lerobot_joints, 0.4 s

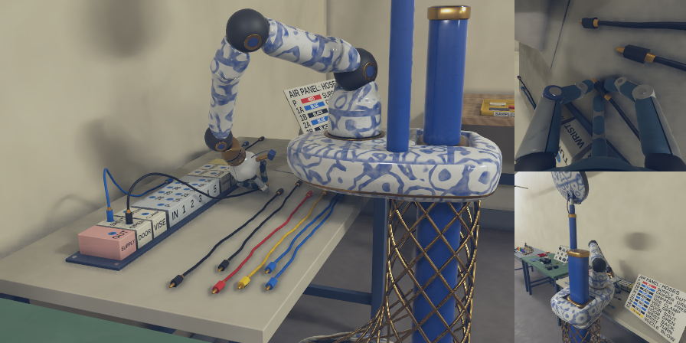R joints -51 65 -35 120 3 36 -47, 335 -48 16, -26 -66 -70, 26 65 -71, 21, tips 0 -20 146, 17 6 145, -17 6 146. Torso joints 596. Base. Camera -127 1542 530, 27 -92 -27, -96 -28 -3
{"j1.pos": -51.4, "j2.pos": 65.3, "j3.pos": -34.9, "j4.pos": 119.8, "j5.pos": 3.0, "j6.pos": 35.8, "j7.pos": -46.6, "grip.pos": 15, "thumb_x.pos": 0.0, "thumb_y.pos": -19.7, "thumb_z.pos": 146.5, "index_x.pos": 16.8, "index_y.pos": 6.1, "index_z.pos": 145.4, "middle_x.pos": -16.7, "middle_y.pos": 6.1, "middle_z.pos": 145.7, "t1.pos": 596.0, "forward.pos": 0.0, "left.pos": 0.0, "turn_left.pos": 0.0}

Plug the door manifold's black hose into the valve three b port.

{"j1.pos": -51.2, "j2.pos": 65.8, "j3.pos": -34.7, "j4.pos": 119.6, "j5.pos": 3.1, "j6.pos": 35.5, "j7.pos": -46.5, "grip.pos": 11, "thumb_x.pos": 0.0, "thumb_y.pos": -14.7, "thumb_z.pos": 146.5, "index_x.pos": 13.7, "index_y.pos": 8.3, "index_z.pos": 146.0, "middle_x.pos": -12.6, "middle_y.pos": 7.4, "middle_z.pos": 146.3, "t1.pos": 595.6, "forward.pos": 0.0, "left.pos": -0.2, "turn_left.pos": 0.0}
